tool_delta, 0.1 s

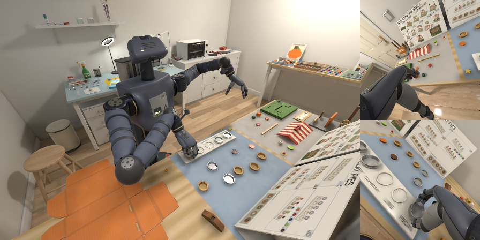R 31 579 539, 0 100 0, 73 0 -68, 42, tips 15 17 125, 24 74 125, 6 74 126, -10 40 63, -21 39 57. L 362 451 929, 0 100 0, -88 0 47, 96, tips 15 12 123, 21 -106 124, 4 -106 125, -13 -107 122, -28 -104 102. Base. Camera 621, -2 57 82, 100 3 0

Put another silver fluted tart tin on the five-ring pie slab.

R500500507501500500497t500502500i500500500m500499500r500500500l500500500 L500500500 B500500500
